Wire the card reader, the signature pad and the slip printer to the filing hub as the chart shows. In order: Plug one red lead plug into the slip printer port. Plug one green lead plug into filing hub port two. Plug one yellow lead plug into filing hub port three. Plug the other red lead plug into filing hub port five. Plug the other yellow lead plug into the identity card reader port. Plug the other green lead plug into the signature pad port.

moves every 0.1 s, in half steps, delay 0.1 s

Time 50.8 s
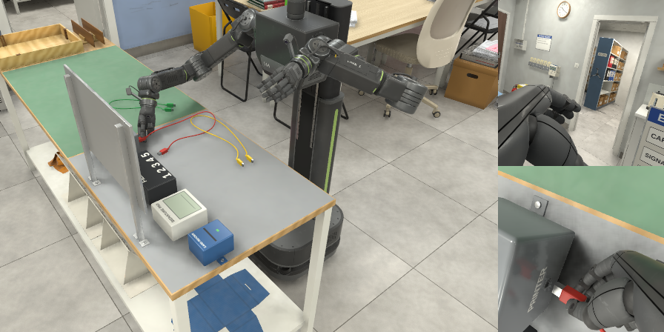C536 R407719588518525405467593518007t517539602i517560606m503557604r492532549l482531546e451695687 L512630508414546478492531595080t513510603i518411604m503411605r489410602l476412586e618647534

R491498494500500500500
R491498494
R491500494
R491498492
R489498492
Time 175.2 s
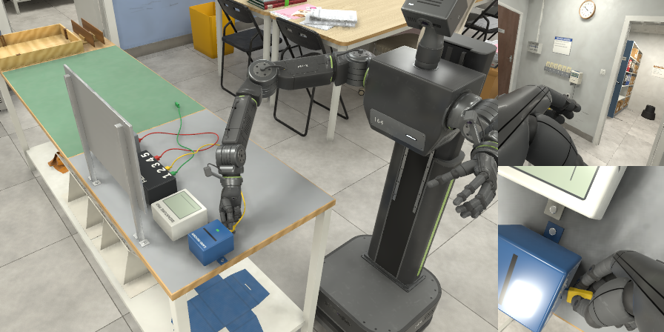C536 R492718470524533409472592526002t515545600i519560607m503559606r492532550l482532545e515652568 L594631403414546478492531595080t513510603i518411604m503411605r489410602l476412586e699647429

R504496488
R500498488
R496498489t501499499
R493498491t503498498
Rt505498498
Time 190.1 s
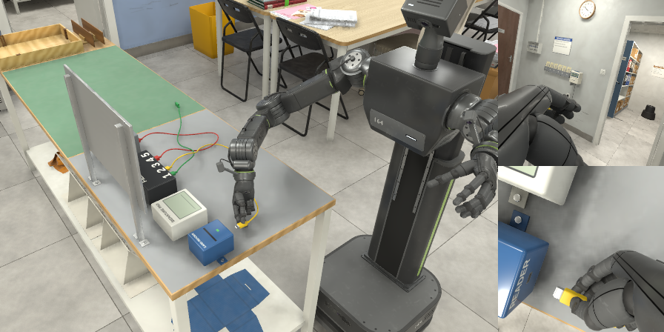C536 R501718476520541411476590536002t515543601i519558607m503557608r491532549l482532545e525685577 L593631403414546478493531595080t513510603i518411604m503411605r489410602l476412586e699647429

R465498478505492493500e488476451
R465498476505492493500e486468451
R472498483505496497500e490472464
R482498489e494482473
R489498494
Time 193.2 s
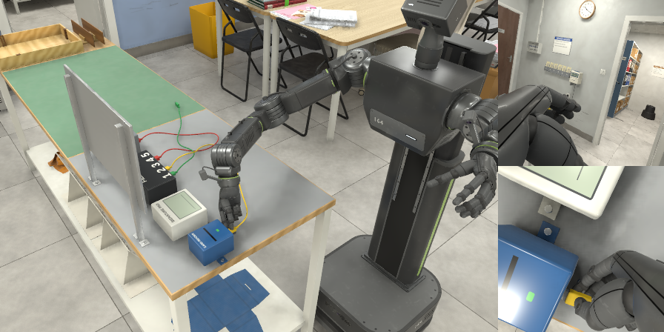C536 R492718470526544414479589540002t511545599i519560607m503559608r491532549l482532545e523679564 L593630403414546478493531595080t513510603i518411604m503411605r489410602l476412586e699647429

Rt502490504i500504500m500504500
Rt503475507i500507500m500507500
Rt504463507i500509500m500510500
Rt500479504m500504500
Rt499502500i500500499m500499499
Rt498514498i499497499m500497498
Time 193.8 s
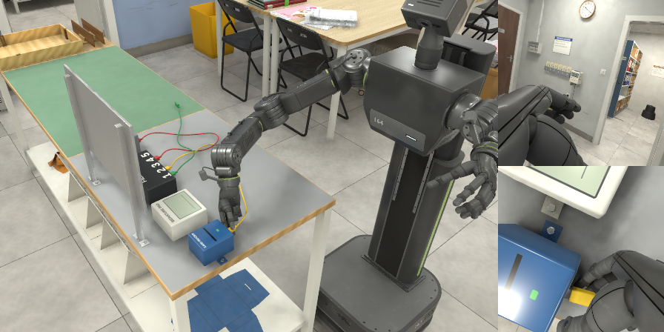C536 R492718469526544414478589539040t514515607i519568607m503567609r491532549l482532545e523679564 L593631403414546478492531595080t513510603i518411604m503411605r489410602l476412586e699647429

Rt499513498i499497499m500498498
Rt500508498m500500498
Ri500500499
hold
hold
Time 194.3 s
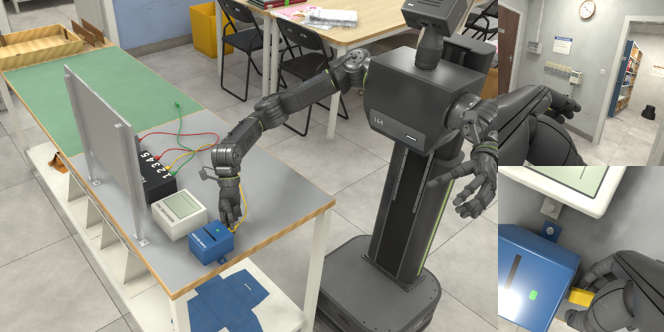C536 R492718469526544414478589539022t513531604i518565606m503564606r491532549l482532545e523679564 L593631403414546478493531595080t513510603i518411604m503411605r489410602l476412586e699647429

R505500509496502499500
R510502516494504497500
R512506522492506497500
R512504522492506497500
R507504517494504497500
R505502509496502497500
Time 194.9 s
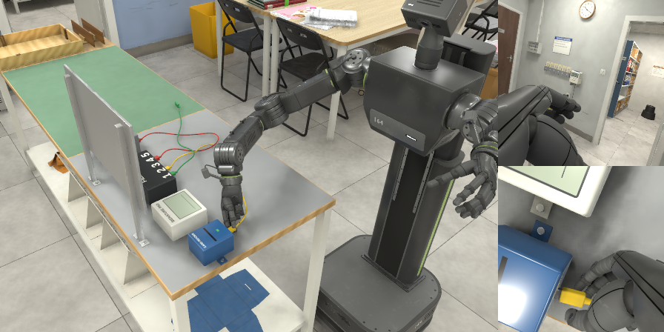C536 R493718472524541412481591537021t513531604i518565605m503564606r491532549l482532545e523681569 L593631403414546478493531595080t513510603i518411604m503411605r489410602l476412586e699647429

hold
hold
R502498502
hold
Rt502515495i500490500m500490500
Rm500491501
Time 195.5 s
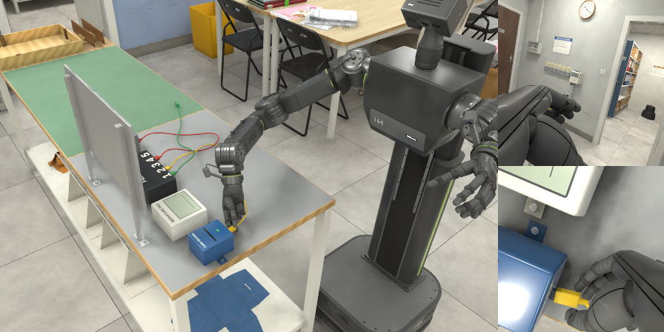C536 R494719473524539411482592535021t513531604i518565605m503564606r491532549l482532545e524682570 L593631403414546478493531595080t513510603i518411604m503411605r489410602l476412586e699647429

Ri500490500m500490501
Rt502507497i500490499m501491499
Rt502510495m501488498
Rt503514492i500489498m501487496
Rt503518489i499489498m501486495
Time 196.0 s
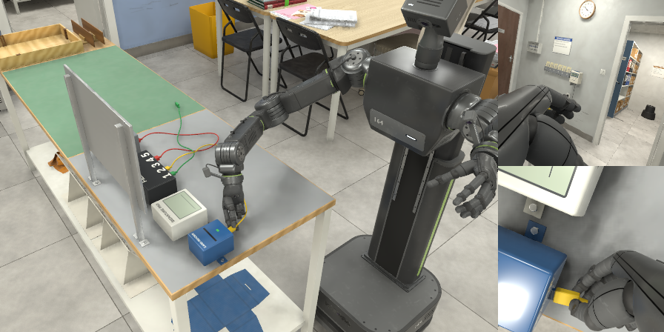C536 R494719473524539411482592535002t515541601i518557606m503553607r491532549l482532545e524682570 L593630403414546478493531595080t513510603i518411604m503411605r489410602l476412586e699647429

Rt503522486m500488495
Rt503524483m500489495
hold
hold
hold
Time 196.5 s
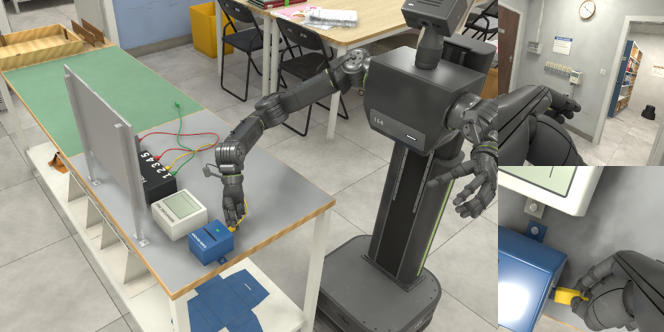C536 R494719473524539411482592535000t515544600i518558607m503551607r491532549l482532545e524682570 L593631403414546478493531595080t513510603i518411604m503411605r489410602l476412586e699647429

R505498497
R507498493
R507498493
hold
hold
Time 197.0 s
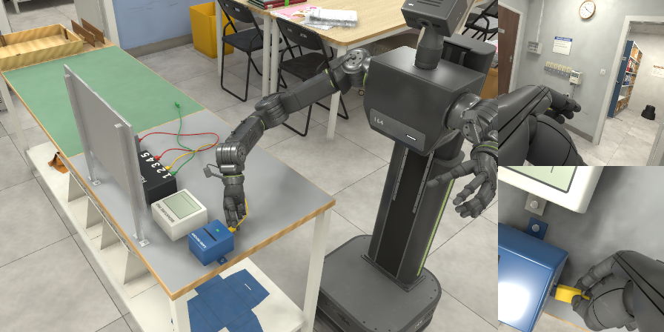C536 R494718472524539411482592535000t515545599i518559607m503551607r491532549l482532545e524682570 L593630403414546478493531595080t513510603i518411604m503411605r489410602l476412586e699647429

hold
R503498494
R504496490
R502496490
R496496489
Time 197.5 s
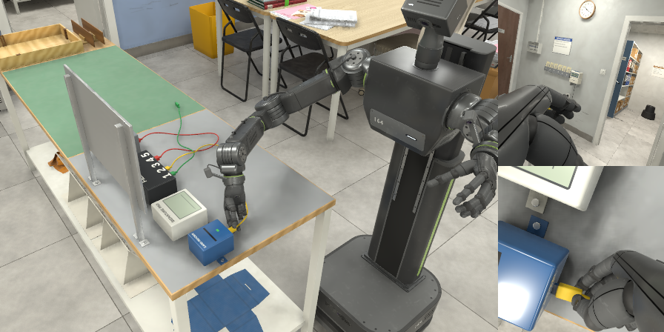C536 R495718471524539411482592535000t515546599i518560607m503552607r491532549l482532545e524682569 L593630403414546478493531595080t513510603i518411604m503411605r489410602l476412586e699647429

R492498488t500500501
R488498486
R486498486t502503501
R484498485t503506499m501491496
R486496488t504509498m501493497
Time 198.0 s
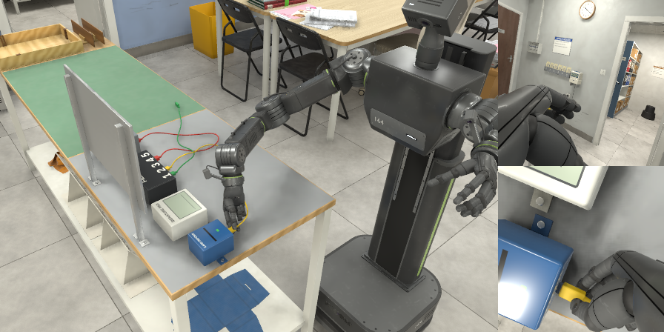C536 R494718470524539411482592536000t514541601i517558607m502549606r491532549l482532545e524681566 L594630403414546478492532595080t513510603i518411604m503411605r489410602l476412586e699647429

R486496489t505512495m502492496
R491498490
hold
R491500492
R491502494
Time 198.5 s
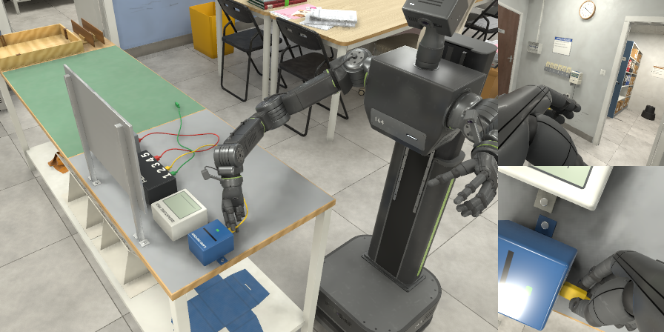C536 R494718469524539411483592536000t515543602i517558607m503549606r491532549l482532545e524681565 L594630403414546478492532595080t513510603i518411604m503411605r489410602l476412586e699647429

R488500496
hold
hold
R491498492
hold
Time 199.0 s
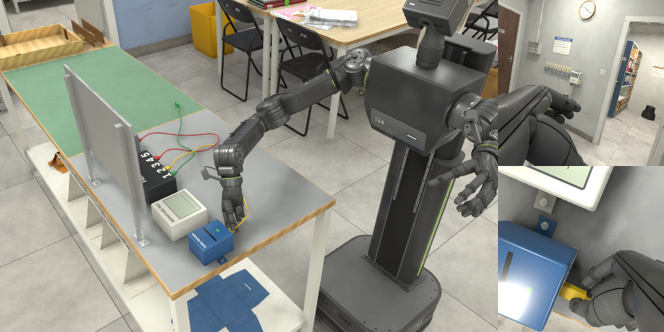C536 R493718469524539411483592536000t515543602i517558607m503550606r491532549l482532545e524681565 L594630403414546478492532595080t513510603i518411604m503411605r489410602l476412586e699647429

hold
R491500492
R491504492
hold
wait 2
R496502497
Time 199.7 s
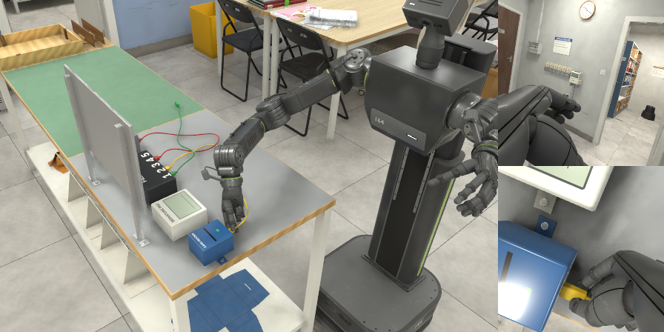C536 R493718469524539411482592536000t515542602i518558607m503550606r491532549l482532545e524681565 L594630403414546478492532595080t513510603i518411604m503411605r489410602l476412586e699647429

R500502500
R504502503
R507500505
hold
R506500503
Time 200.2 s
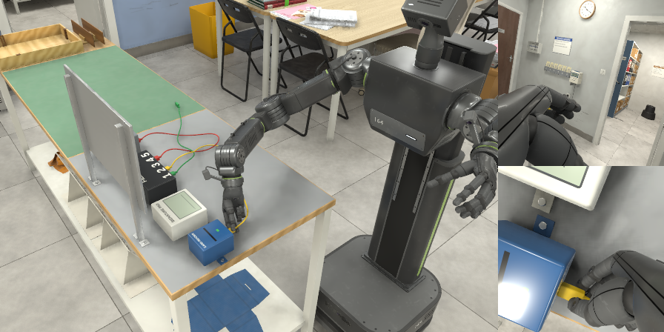C536 R494718470524539411482592535000t516542602i518558607m503549606r491532549l482532545e524682567 L593631403414546478493531595080t513510603i518411604m503411605r489410602l476412586e699647429

Rt500512494
Rt499512494
Rt498513494
Rt497513494
Rt492498500i500513500m500509500
Rt491497500i500515500
Rt491496501i499517500m501508499
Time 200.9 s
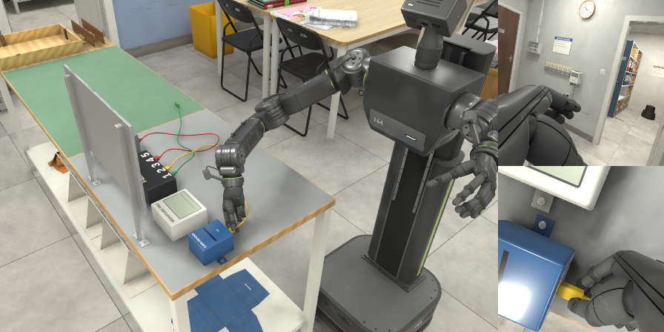C536 R494718470523539411482592535001t515542602i518559607m504551606r491532549l482532545e524682567 L593631403414546478493531595080t513510603i518411604m503411605r489410602l476412586e699647429

Rt497496501i500511499m501510499
Rt504499501i500502500m500512500
Rt505498501i500498499m499513500
Rt504497501m499509500
hold
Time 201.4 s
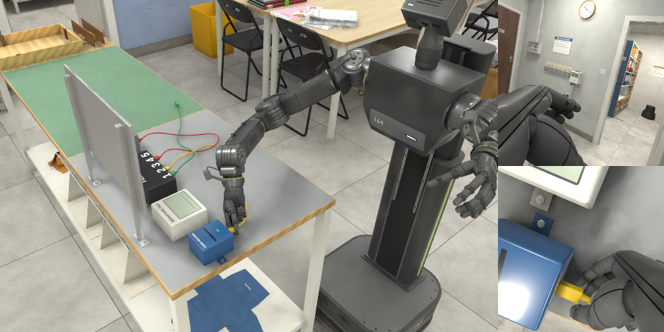C536 R494719470524539411482592535021t511537604i518574607m504568606r491532549l482532545e524682567 L593631403414546478493531595080t513510603i518411604m503411605r489410602l476412586e699647429

Rt501497500i500500499m500503500
Rm500504500
Rm499505500
Rm499506500
Rm499507500
Rm499507500
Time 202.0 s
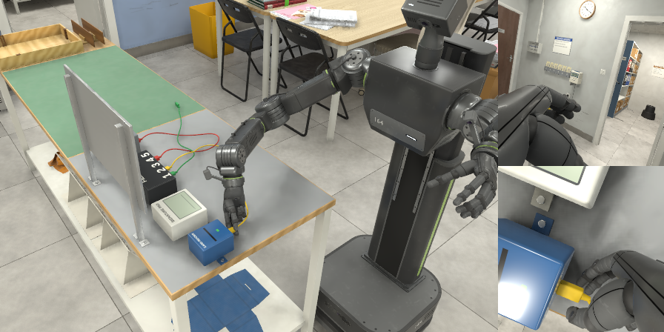C536 R494718470524539411482592535027t513533604i518573605m503573605r491532549l482532545e524682567 L594631403414546478492531595080t513510603i518411604m503411605r489410602l476412586e699647429

R499500506m500507500
R493500517
R489496531
R489482543m501505500
R494462548m501504500e488480547
R502444549m501499500e481464554
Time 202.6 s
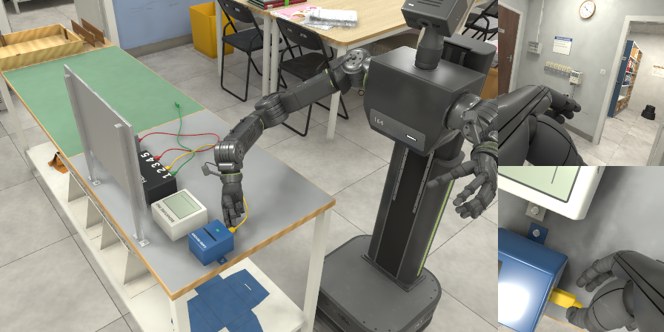C536 R493717474523539411482592535029t513533604i518573605m504578606r491532549l482532545e523681570 L593631403414546478493531595080t513510603i518411604m503411605r489410602l476412586e699647429

R509436544m500496500e481458552
R510442536m499495500e485464540
R510454526e489468529
R506470515
hold
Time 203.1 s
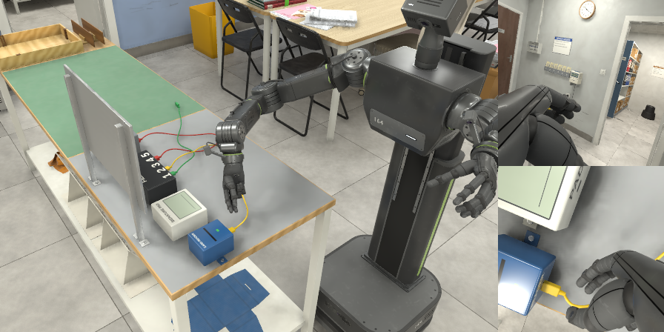C536 R494706482523539411482592535027t513533604i518573605m503574606r491532549l482532545e520674580 L593630403414546478493531595080t513510603i518411604m503411605r489410602l476412586e699647429

hold
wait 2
Lt500488501i500501500m500512500r500508501l500510505
Lt499479502i500503501m500515501r500517503l498512506
Lt499466501i500504501m500514500r498517502l496515506
Lt500470500i500505501r497517501l497516504
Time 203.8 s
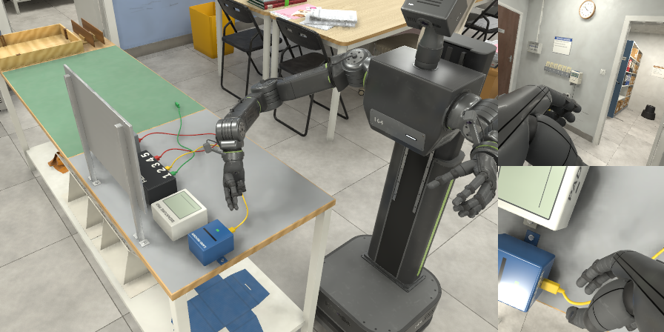C536 R494705482524539411482592535027t513533604i518573605m503573606r491532549l482532545e520673581 L593631403414546478493531595071t512500605i518412605m503420606r489418603l476420590e699647429

Lt501477499r499517499l499516503
Li500504501r501517498l502515501
Li500505500r502516496l504514500
Li500504500r502516495l505514498
Lt500499500i500503500r502515494l505514497
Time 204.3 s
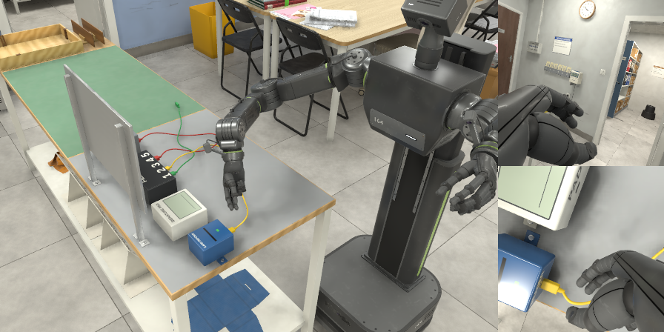C536 R494705482524539411482592535027t513533604i518573605m503573606r491532549l482532545e520673581 L593631403414546478493531595032t513468605i518420606m503427605r488445602l475444594e699647429

Li500504500r502514493l505513496
Li500505500r502513491l505513495
Li500504499r502512490l505512494
Lr502511490l504511493
Lr501510489l503508494
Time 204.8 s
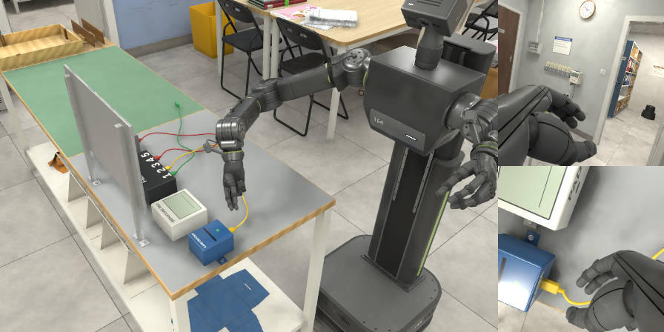C536 R494705482524539411482592535027t513533604i518573605m503573606r491532549l482532545e520673581 L593631403414546478493531595028t513467605i518427606m503427605r491467591l482465588e699647429

Lr501509488l503505495
Lr501507489l503503495
L503498505r501505490
Lr500502492l502501496
Lr500501494l502501496
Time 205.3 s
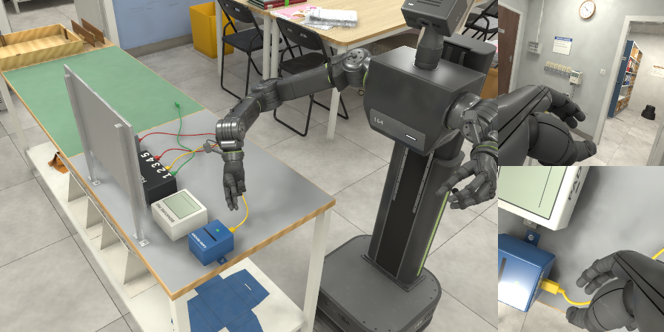C536 R494705482524539411482592535027t513533604i518573605m503573606r491532549l482532545e520673581 L593631403414546478493531595028t513467605i518427605m503427605r494480574l485475579e699647429

Lr500500495l502501496
Lr500499495l503501496
Lr500499495l502501496
Lr499499495l502500496
R501496506501498504500 Lr499498496l502500496
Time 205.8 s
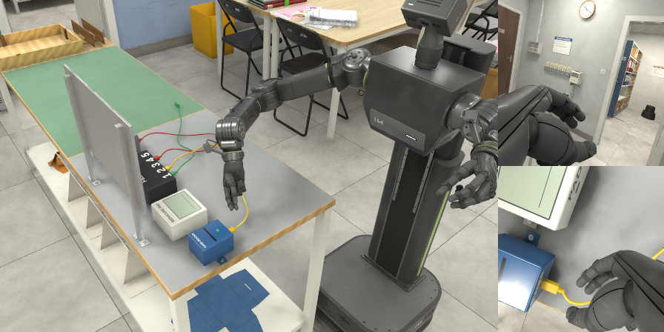C536 R494705482524539411482592535027t513533604i518573605m503573606r491532549l482532545e520673581 L594630403414546478493531595028t513467605i518427605m503427605r494480565l485477573e699647429

R502494512502494511500 Lr499498496l502500496
R502488523505488517500 Lr500498496l502500495
R503484533508482526500e491470527 Lr500498496l502500495
R502480539511478532500e490462533 Lr500497496l502500495
R501478543510476536500e494464537 Lr499497497l502499495
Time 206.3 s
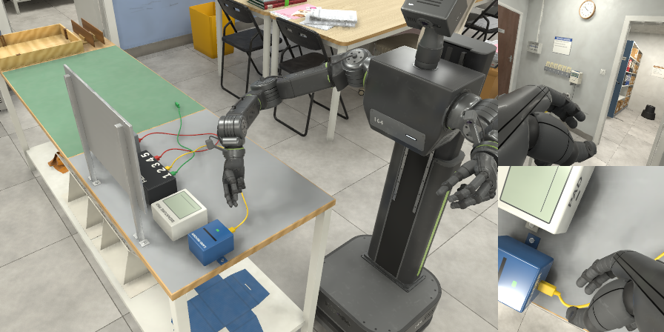C536 R494704485525543413472589536027t513533604i518573605m503573606r491532549l482532545e519671584 L594631403414546478493531595028t513467605i518427605m503427605r493477558l485477566e699647429

R503478545512474536500e498470536 Lr499497497l501499496
R503476545512474536500e498464536 L502498502r499497497l501499496
R505476545512472536500e498460536 L502498502r499497497l501499496
R503476545512472538500e500464536 Lr499497497l501499496
R505478543512472538500 Lr499497497l501499496
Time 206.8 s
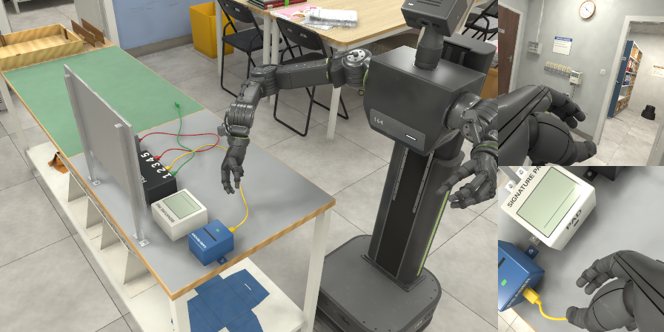C536 R495700494527557422444575535027t513533604i518573605m503573606r491532549l482532545e518663592 L594630403414546478493531595028t513467605i518427605m503427605r492472552l485476559e699647429

R505478543512474538500 Ll501499496
R505478545512474536500 Ll500498496
R505476545514474537500 Lr500499500l500498496
R505478545514474537500 Ll500498496
R505478543512474538500 Ll500498496
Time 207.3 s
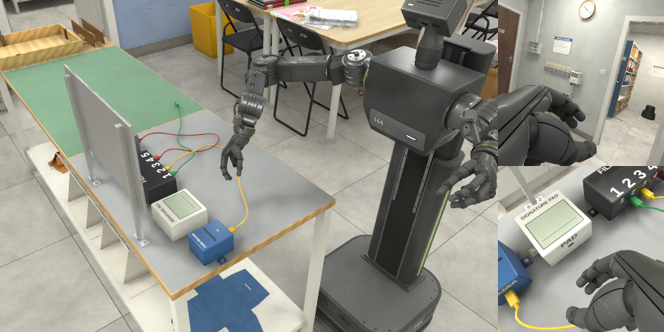C536 R495695504523571433419552528027t513533604i518573605m503573606r491532549l482532545e520658601 L594630403414546478493531595028t513467605i518427605m503427605r491469549l484474553e699647429

R505478543512474538500 Ll500498497
R505478543512472538500 Ll500497497
R505478543512474536500 Ll500497497
R507478544512474536500 Ll500497497
R507478544512474536500 Ll500498498
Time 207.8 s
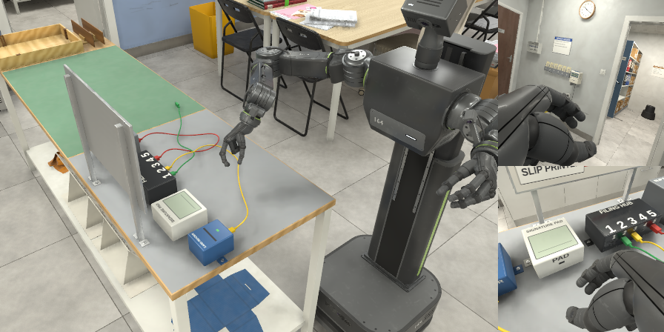C536 R496691513513581443404525514027t513533604i518573605m503573606r491532549l482532545e523655610 L594630403414546478493531595028t513467605i518427605m503427605r492468549l483471548e699647429

R507480546512472538500
R507480546512472538500 Ll500499499
R507480546512474538500
R507480544512474536500
R507480542513476535500
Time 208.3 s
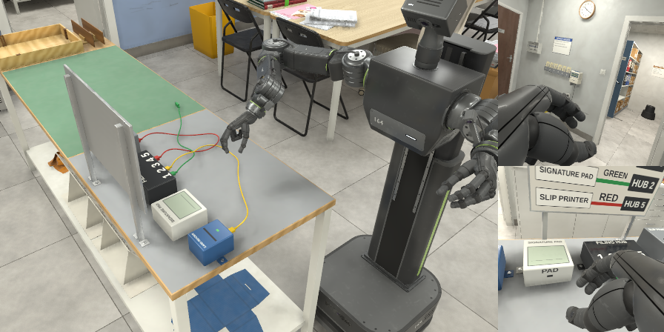C536 R496687522500588452400497496027t513533604i518573605m503573606r491532549l482532545e529652620 L594630403414546478493531595028t513467605i518427605m503427605r492468549l482468546e699647429

R506482536511478530500
R505486529508484526500
R503492521505488517500
hold
hold
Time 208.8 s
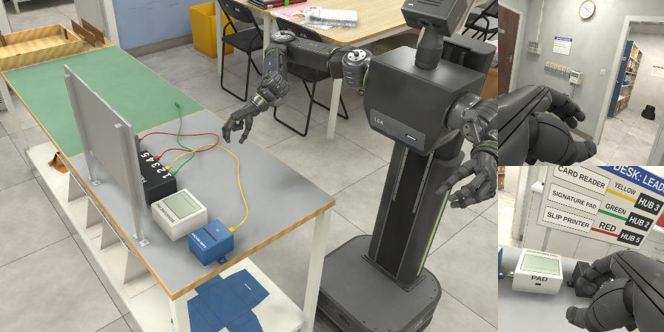C536 R497684529487590458405477481027t513533604i518573605m503573606r491532549l482532545e535648628 L594630403414546478493531595028t513467605i518427605m503427605r492468549l482468546e699647429

R502498502
hold
hold
B500499500
B498494500
B497488500
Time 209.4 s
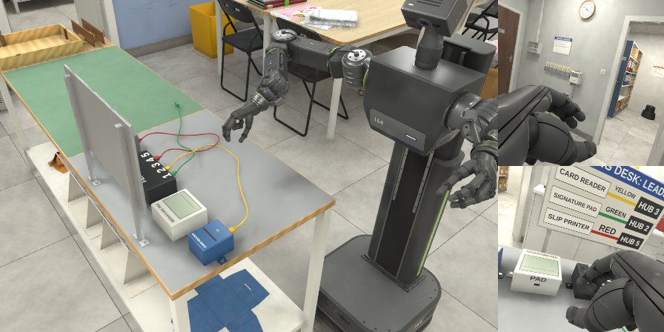C536 R497684530487590458405476479027t513533604i518573605m503573606r491532549l482532545e536648629 L593630403414546478493531595028t513467605i518427605m503427605r492468549l482468546e699647429

B495481500
B493475500
B491469500
B490463500
B489458500
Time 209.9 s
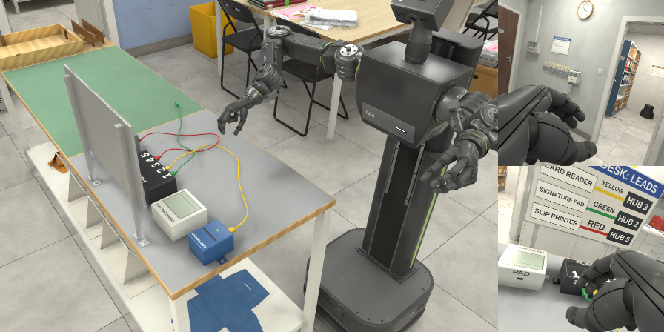C536 R492684542487590458405476480027t513533604i518573605m503573606r491532549l482532545e532648639 L589630416414546478493531595028t513467605i518427605m503427605r492468549l482468546e695647439

B488453500
B486448499
B484443499
B483439500
B483436500
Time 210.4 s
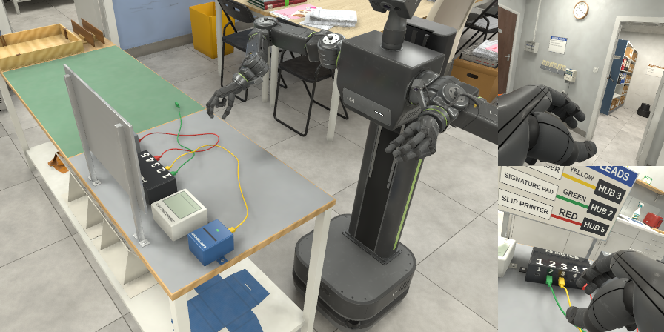C536 R481684568487590458405476480027t513533604i518573605m503573606r491532549l482532545e521648664 L577630442414546478493531595028t513467605i518427605m503427605r492468549l482468546e684647464

B482434500
B482432500
B481430500
B481428499
B480428499
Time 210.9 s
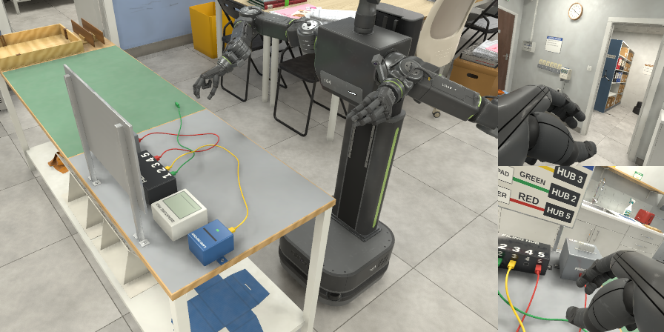C536 R466684603487590458405476480027t513533604i518573605m503573606r491532549l482532545e507648698 L563630476414546478493531595028t513467605i518427605m503427605r492468549l482468546e670647498

B480428500
B481429500
B482430500
B482432499
B482434500
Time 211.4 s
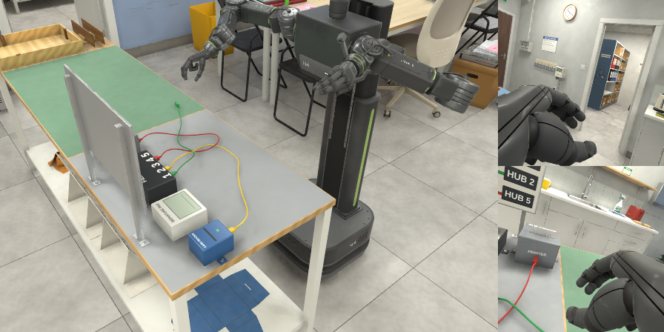C536 R451684640487590458405476480027t513533604i518573605m503573606r491532549l482532545e492648735 L547630513414546478493532595028t513467605i518427605m503427605r492468549l482468546e654647534

B483437500
B484441500
B485445499
B486450500
B488454500
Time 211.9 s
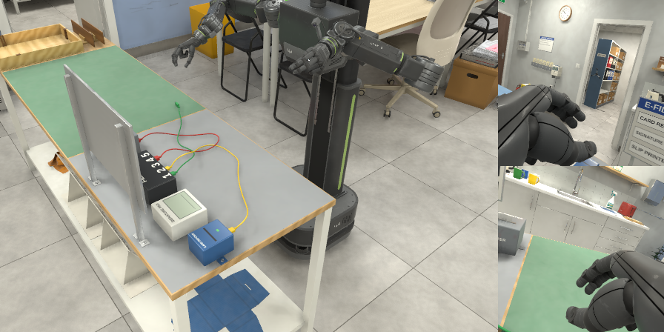C536 R438684671487590458405476480027t513533604i518573605m503573606r491532549l482532545e479648766 L534630544414546478493532595028t513467605i518427605m503427605r492468549l482468546e641647566

B489459500
B490465500
B492472500
B494477500
B496483500
